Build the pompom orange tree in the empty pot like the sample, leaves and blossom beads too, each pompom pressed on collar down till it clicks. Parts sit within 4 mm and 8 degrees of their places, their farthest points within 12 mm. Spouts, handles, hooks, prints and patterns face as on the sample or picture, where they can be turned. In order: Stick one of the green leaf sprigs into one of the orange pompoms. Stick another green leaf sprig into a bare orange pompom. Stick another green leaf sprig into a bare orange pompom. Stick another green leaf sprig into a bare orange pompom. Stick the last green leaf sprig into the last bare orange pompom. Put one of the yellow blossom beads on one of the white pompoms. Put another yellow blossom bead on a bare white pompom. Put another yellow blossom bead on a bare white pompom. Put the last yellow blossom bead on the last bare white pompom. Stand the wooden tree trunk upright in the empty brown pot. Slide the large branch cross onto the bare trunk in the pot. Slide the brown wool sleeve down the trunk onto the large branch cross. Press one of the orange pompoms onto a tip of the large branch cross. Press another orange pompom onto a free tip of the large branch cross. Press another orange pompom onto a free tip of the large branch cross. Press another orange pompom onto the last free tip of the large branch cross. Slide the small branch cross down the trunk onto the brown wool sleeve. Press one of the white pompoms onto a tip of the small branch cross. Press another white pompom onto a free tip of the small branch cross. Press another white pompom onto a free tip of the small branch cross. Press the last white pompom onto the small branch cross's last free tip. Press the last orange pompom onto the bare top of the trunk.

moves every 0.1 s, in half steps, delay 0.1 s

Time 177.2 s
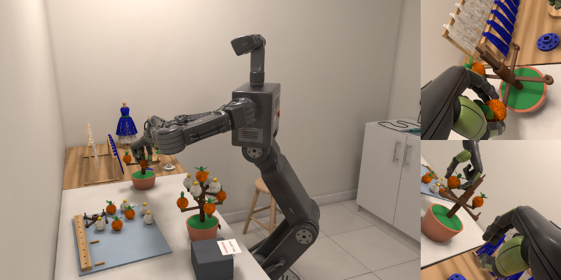C517 R430639693456578455460439432020t515529624i524564626m507565625r490540566l478539560e530610752 L427636629500600503584501445031t514482625i523437625m506435625r490457556l478458551e469584541

L500492500501500498500
L501490498
L503494500t503467490e500490497
hold
hold
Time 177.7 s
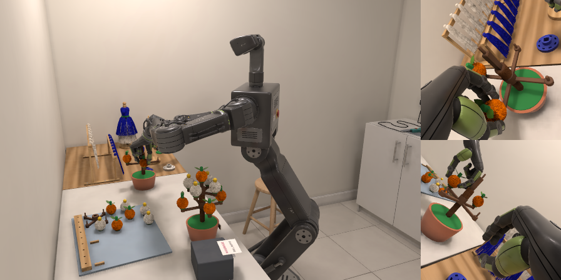C517 R430639693456578455460439432020t515529624i524564626m507565625r490540566l478539560e530610752 L427635629501600503584501445031t514481624i524436625m505434625r490457556l478458551e469582540

Lt503468491m500516493
Lt502476494i498508497m500513494
Lt500492499i499503499m500505498
Lt500501500i500499500m500499500
Lt500503500i501497500m500497500
L503492500t500504499i500495500m500495500
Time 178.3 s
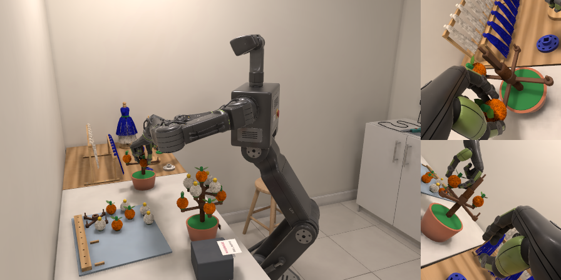C517 R430639693456578455460439432020t515529624i524564626m507565625r490540566l478539560e530610752 L427635629501600503584501445033t514482625i524435625m505433626r490457556l478458551e469582540

L503470500t500514499i500480500m500482499r500502504l500502504
L501446493t500514499i500479500m501480499r500501503l500501503
L499436465499504502500t501509500m501485500r500502507l501502506
L498442435499506502500r500501504l500500503
L494470411500508500500t500499500r500500504l500500503
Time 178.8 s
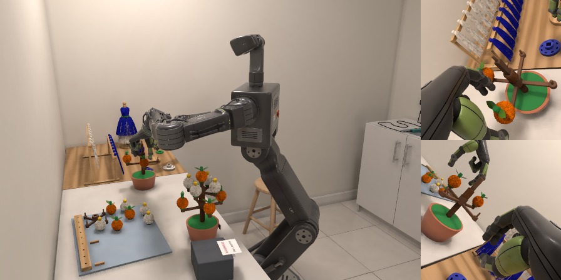C517 R430639693456578455460439432020t515529624i524564626m507565625r490540566l478539560e530610752 L427626626501600503583501444068t515496624i524413625m506412625r490458560l478460554e470579537

L495504401500508500500t500499500r500500502l500500502
L496532400500508500500r500500502
L495546404499510502500
L495550407497510500500r500500502l501500501
L496550410497508500500r500501501
